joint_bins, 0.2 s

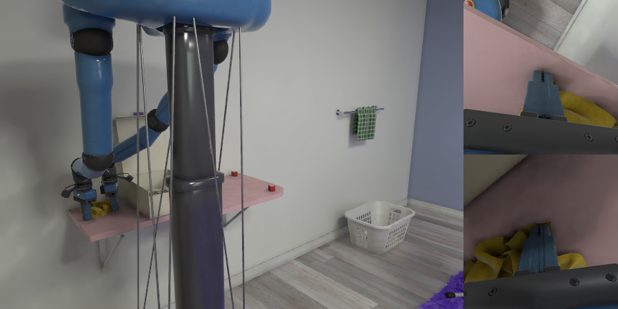R joints -37 36 26 -2 -66 -29, 478 76 14, -3 -7 -100, -92 39 0, 2. L joints -2 4 76 0 -80 -71, 448 205 13, 0 0 -100, 96 30 0, 2. Torso joints 824. Base. Camera -977 507 556, 78 -59 -21, -61 -79 -1

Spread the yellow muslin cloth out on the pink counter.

128 124 137 128 123 128 8 128 127 129 128 127 128 8 128 128 128 128
